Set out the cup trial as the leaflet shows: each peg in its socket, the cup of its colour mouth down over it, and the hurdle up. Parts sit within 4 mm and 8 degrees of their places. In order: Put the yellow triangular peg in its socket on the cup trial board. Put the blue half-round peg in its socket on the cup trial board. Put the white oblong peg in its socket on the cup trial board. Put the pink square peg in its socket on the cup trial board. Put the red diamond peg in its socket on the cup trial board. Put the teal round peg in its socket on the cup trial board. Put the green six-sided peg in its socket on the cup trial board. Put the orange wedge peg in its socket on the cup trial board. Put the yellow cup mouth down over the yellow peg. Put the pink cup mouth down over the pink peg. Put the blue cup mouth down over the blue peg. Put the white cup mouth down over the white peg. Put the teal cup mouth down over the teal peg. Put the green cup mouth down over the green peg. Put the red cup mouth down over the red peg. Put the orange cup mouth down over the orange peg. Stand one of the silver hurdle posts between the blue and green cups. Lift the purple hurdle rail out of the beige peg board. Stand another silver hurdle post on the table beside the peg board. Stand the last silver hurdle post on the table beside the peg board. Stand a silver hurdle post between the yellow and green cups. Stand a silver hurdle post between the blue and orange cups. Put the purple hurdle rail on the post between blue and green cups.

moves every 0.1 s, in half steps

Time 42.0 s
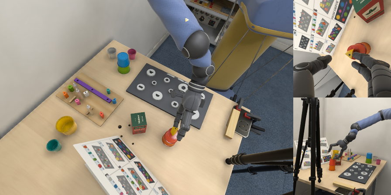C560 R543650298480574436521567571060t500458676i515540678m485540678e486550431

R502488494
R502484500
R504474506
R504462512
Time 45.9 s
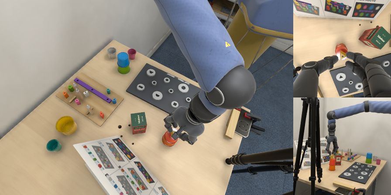C560 R540650297495600505433493574021t500477676i515521678m485521678e498530384

R502528500t500505500m500495500e506494488
R502526498i500494500m500495500e510488482
R502520500t500505500i500494500m500495500e506494488
R502512502t500505500i500494500m500495500
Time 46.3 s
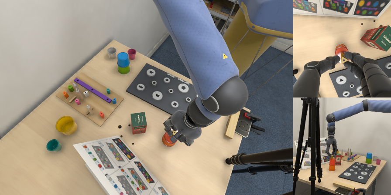C560 R540656297495600506433493574009t500483676i515514678m485515678e500528380

Ri500494500m500495500
Rt500505500i500494500m500495500
Rt500501500i500499500m500499500
Rt500504498i500497498m500497498
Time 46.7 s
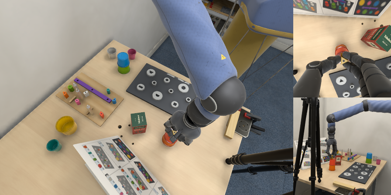C560 R540656297495600505433493574003t500486677i515510679m485512679e500528381

Rt500508496i500494497m500494497
Rt500510495i500492496m500492496
R502494502m500493497
R502484502t500509496m500492497
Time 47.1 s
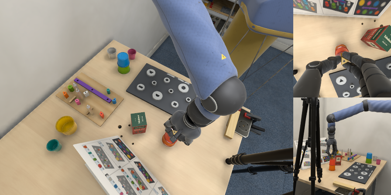C560 R540656297495600505433493574000t500488676i515509678m485511677e500528381

R506474506i500493497
R531476531500502500500
R557490559502508500500
R574514577502510500500
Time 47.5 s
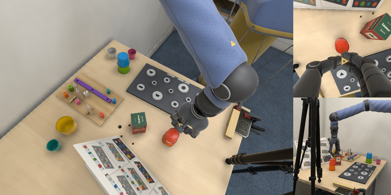C560 R548653305495600505436493576000t500488676i515509678m485511677e498527384

R582536582502512500500e496522506
R584548584502512500500e498524500
R580550580502512498500e502532496
R578554580502510498500
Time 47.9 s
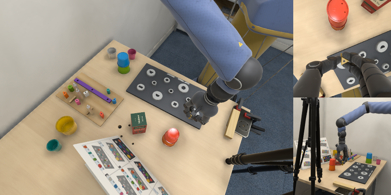C560 R566664323496600507443492582000t500488676i515509678m485510677e498533384

R567554571502510498500
R551550553
R533542533502504498500
R516528518
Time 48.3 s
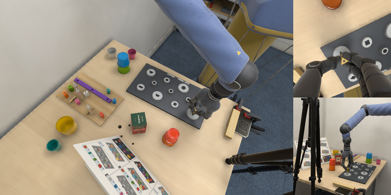C560 R576675334497600508446491584000t500488676i515509678m485510677e500540381

R506514506
R502506502
R502502502
hold
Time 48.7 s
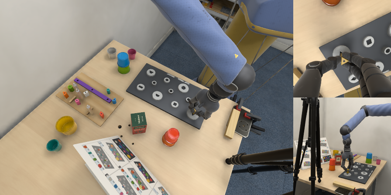C560 R576677334497600508446492584000t500488676i515509678m485510677e500542380

R502498500
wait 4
R502498502
hold
hold
hold
R502498500500502502500
R502502498502506502500
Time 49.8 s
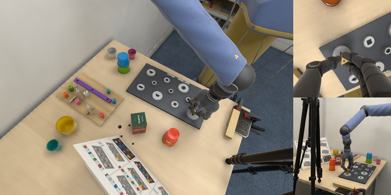C560 R576677334497600509447491585000t500488676i515509678m485510677e500542380

R502504496504506502500e508502486
R502506498
R502508500
R502508504
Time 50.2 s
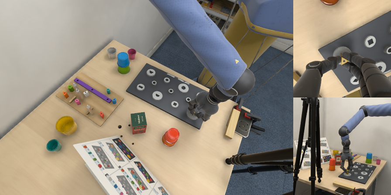C560 R576680333497599510449489586000t500488676i515509678m485510677e501543378

R502508502
R502508502
R502510502
R502508502
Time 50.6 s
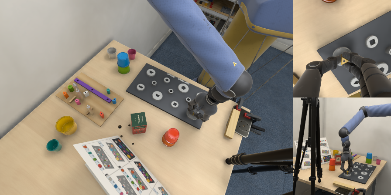C560 R576682333497599510449489585000t500488675i515509677m485510677e501544377

R502504500
R502496502
hold
R502498500
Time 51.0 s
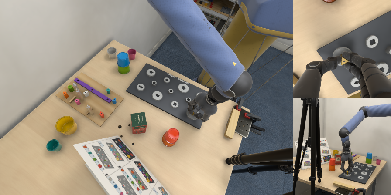C560 R576682333497599510449489586000t500488675i515509677m485511677e501545377

hold
hold
hold
R502496502t500505498i500496498m500496498
R502494502t500501500i500499500m500499500
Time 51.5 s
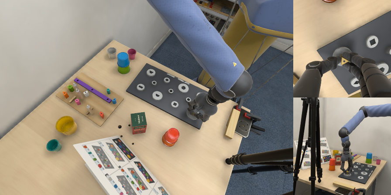C560 R576682333497599510449489586000t500488675i515509678m485511677e501545377

Rt500499500i500501500m500501500
Rt500497500i500502500m500502500
Rt500496500i500504500m500504500
Rt500494500i500509500m500507500
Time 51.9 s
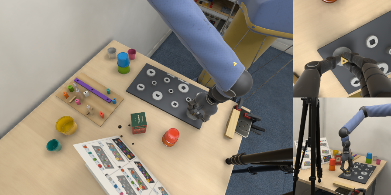C560 R576682333497599510449490586007t500484676i515512678m485514678e501545377

Rt500494500i500510500m500507500
Rt500496500i500506500m500505500
hold
hold
Rt500500501
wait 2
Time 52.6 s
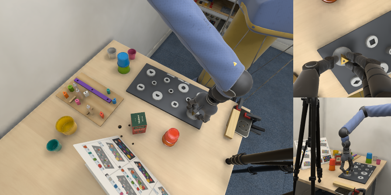C560 R576682333497599510449489586018t500479677i515520678m485520678e501545377

hold
R502484500
R498466502500504500500t500498500i500502500m500502500
R478448504500518500500
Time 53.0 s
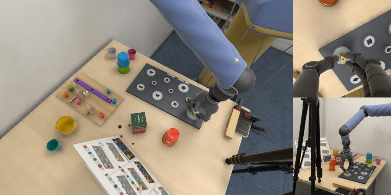C560 R575677333497599510452490587020t500478677i515520678m485521678e501543378

R454438509500534500500
R434454511500548500500
R420478514500558502500
R414490514500562502500
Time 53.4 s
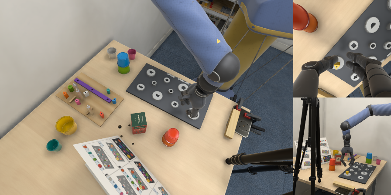C560 R559669336501599510489490599022t500477677i515521678m485522678e493539396

R414494514500562502500
R414496514498562502500e478494580
R416494514498562502500
R414492514500564502500
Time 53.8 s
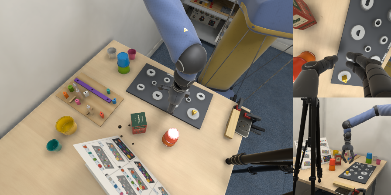C560 R540668338505600508537490593022t500477677i515521678m485522678e488538414

R416494514500562502500
R416494516498560502500
R414494516498562502500
R414494516500562502500
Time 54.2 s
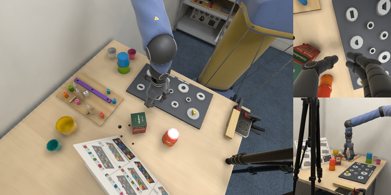C560 R520668341508600505576491565022t500477677i515521678m485522678e486540431

R416496514500562502500
R416494514500562504500e497496544
R416492514500562504500
R418492514500560502500
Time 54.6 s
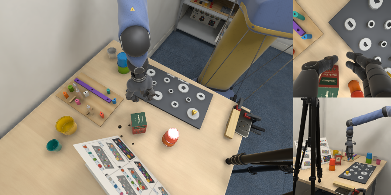C560 R501667344508600501597492522022t500477677i515521678m485522678e485539441

R414494516500562502500
R414494516500562504500
R416494514500562504500
R416498516500562502500
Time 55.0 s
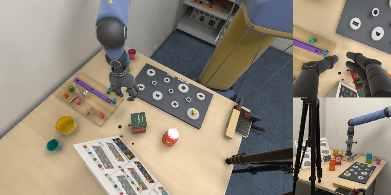C560 R481667347507600498596492474022t500477677i515521678m485522678e485540448

R418504514500560502500
R434514511500550502500
R454524509500536502500
R476522504500518502500
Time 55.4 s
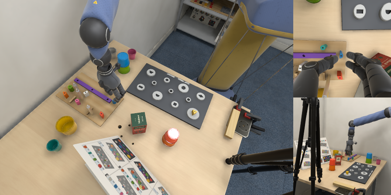C560 R468671349506600496582493443022t500477677i515521678m485522678e485541449

R494512502500504502500
R502504502
R504500502
hold
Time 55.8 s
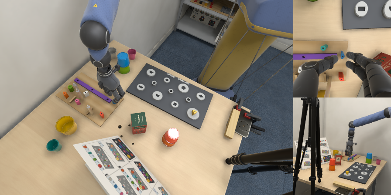C560 R467673349506600496582493443022t500477677i515521678m485522678e485541449

hold
hold
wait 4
R502508500500504500500
R502518498500508500500t500505500i500496500m500496500
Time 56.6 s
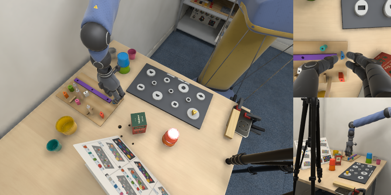C560 R467675349506600496581493441022t500477677i515521678m485522678e485541448

R502526498500506500500t500506500i500495500e500500480
R502530500500504500500m500496500
R500522500t500506500i500495500m500495500
R502514504t500506500i500495500
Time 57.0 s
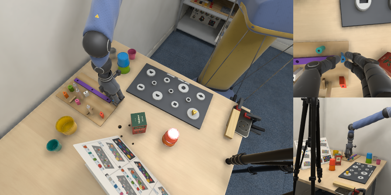C560 R467681349506600496579493439009t500485677i515516678m485516678e485542445

R502504502498502502500t500506500i500495500m500495500
Rt500506500i500495500m500495500
Rt500502499i500499500m500499500
Rt500505497i500497498m500497498
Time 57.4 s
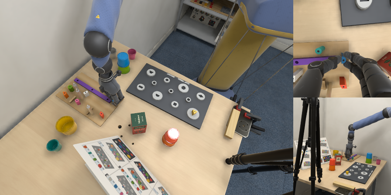C560 R467681349505600496579493439004t500488677i515513679m485514679e485542445

Rt500509495i500494497m500494497
Rt500511495i500492497m500492497
R504494502i500492497
R504484502t500509496
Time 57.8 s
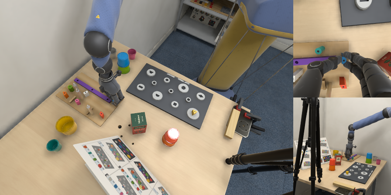C560 R467681349505600496579493439001t500490676i515512678m485514678e485542445

R508474502500504500500
R532462507500520500500
R558456515500538500500
R576464519500552500500
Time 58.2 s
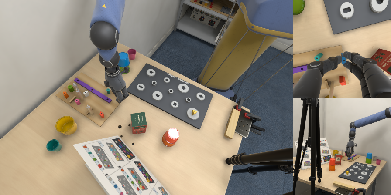C560 R476673351504600494564493424001t500490676i515512678m485514678e485541452

R586480520500558500500
R588490518500558500500
R586492520500560500500
R588492520500560498500
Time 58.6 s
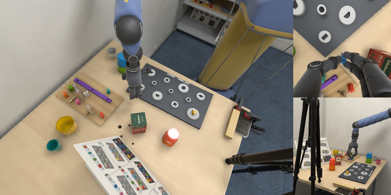C560 R495671355500600493524493403001t500490676i515512678m485514678e486541458

R588492520500560498500
R588492522502562500500
R588492520502560500500
R588496518500560498500
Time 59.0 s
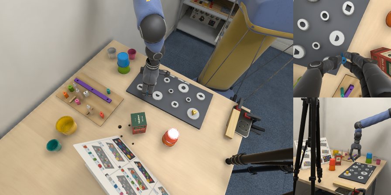C560 R514670359497600494477493403001t500490676i515512678m485514678e486541458

R584502520500558498500
R568514517500546500500
R548524511500532500500e497504468
R526520505502516498500e496498480
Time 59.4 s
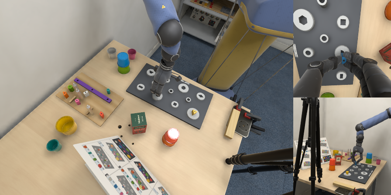C560 R527675362495600495448493415001t500490676i515512678m485514678e486542452

R508510502
R502506504
R502502502
hold
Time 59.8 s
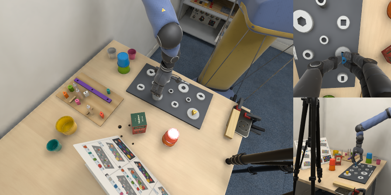C560 R528676362496600495448494415001t500490676i515512678m485514678e485542451

hold
R502498502
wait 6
R502498500498502502500
R502502500496504502500
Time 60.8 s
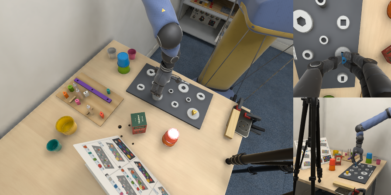C560 R528677362495600495447493415001t500490676i515512678m485514678e485542451

R502504500498504502500t500508497m500492497
R502506500
R502508500
R502508500
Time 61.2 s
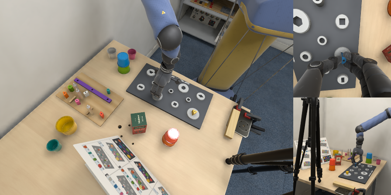C560 R528679362494600494446492416001t500489676i515512678m485513678e485543450

R504508502
R504508502
R502508500
R502506500
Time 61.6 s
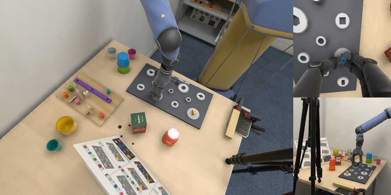C560 R528681362494600494446492416001t500489676i515512677m485513677e485543449

R502496502
hold
hold
hold
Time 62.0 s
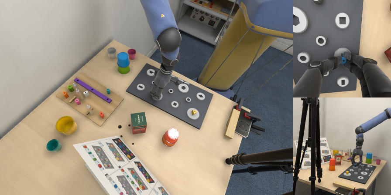C560 R528681362494600494446492416001t500489676i515512677m485513677e485543449

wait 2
Rt500507497i500495498m500494498
R502494500t500502499i500498499m500498499
Rt500499500i500501500m500501500
Rt500498500i500502500m500502500
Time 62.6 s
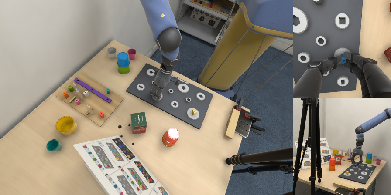C560 R528681362494600494446492416003t500488677i515513678m485514678e485543449

Rt500497500i500503500m500503500
Rt500496500i500504500m500504500
Rt500492500i500507500m500507500
Ri500505500m500504500
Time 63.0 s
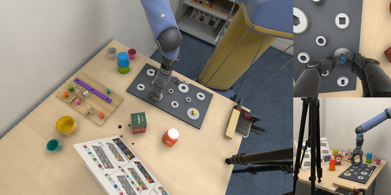C560 R528681362494600494446492416015t500481677i515518678m485520678e485543449

Rt500496500i500502500m500501500
hold
hold
R504484502
R500468502500498500500t500497500i500503501m500503501
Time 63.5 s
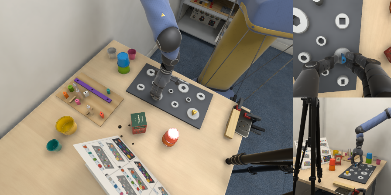C560 R528679362494600494446492416018t500479677i515519678m485519678e485543449

R486452502500482500500
R472444501500464500500i500503500m500502500
R460460499500452500500m500501500
R450482499500444500500
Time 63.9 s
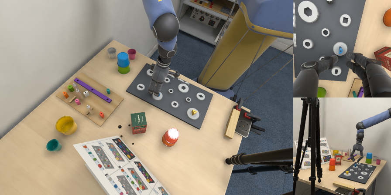C560 R522670362496600493468492406023t500476677i515522678m485522678e486541458

R446492497500438500500
R446494499500438500500
R448494499498438500500
R450496499498440500500
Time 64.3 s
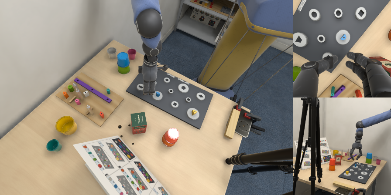C560 R509669361500600491515492402023t500476677i515522678m485522678e487541465

R448496501500440500500
R448494499500440502500
R448494497498438502500
R448496497500438500500
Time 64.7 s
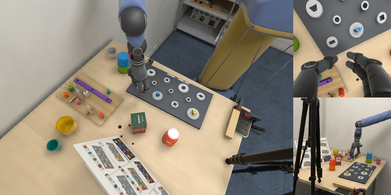C560 R497669361504600492558491419023t500476677i515522678m485522678e487540466

R448494499500438500500
R448494499500440502500
R448496499500440502500
R450496497500440500500
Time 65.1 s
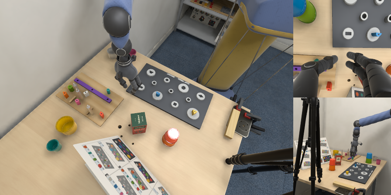C560 R485668360507600495589491455024t500476677i515522678m485522678e487540463

R448494497500438500500
R450494499500438502500
R450494499500438502500
R448494499500440502500
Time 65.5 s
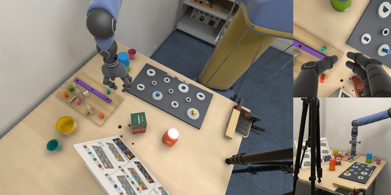C560 R473668359509600499600491501024t500476677i515522678m485522678e486541458

R448496499500440502500
R450496497500438502500
R450494497500438502500e495496460
R448494497500438502500e497492458
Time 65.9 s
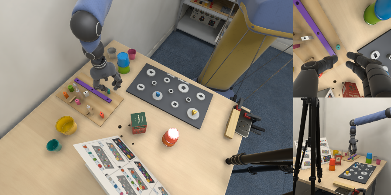C560 R461668359508600503588491547024t500476677i515522678m485522678e485541452

R448492497500438502500e497494460
R450494501500440502500
R450494499500440502500
R450496499500438502500
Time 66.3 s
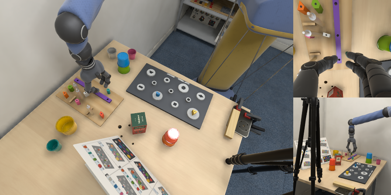C560 R449667358506600507556491582024t500476677i515522678m485522678e485540445

R452494499500438502500
R450494499500438502500
R450498499500440502500
R452502499500440504500
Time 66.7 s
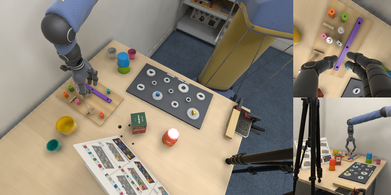C560 R437667358502600509512491599024t500476677i515522678m485522678e485540438

R460514499500448504500
R468526501500462502500
R482524500500478502500
R496514500
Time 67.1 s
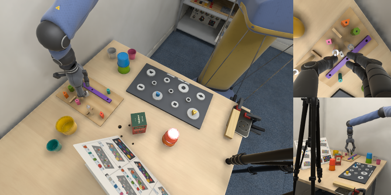C560 R429673358499600509482491598024t500476677i515522678m485522678e485542433

R504504502
Re502500488
hold
R502496502
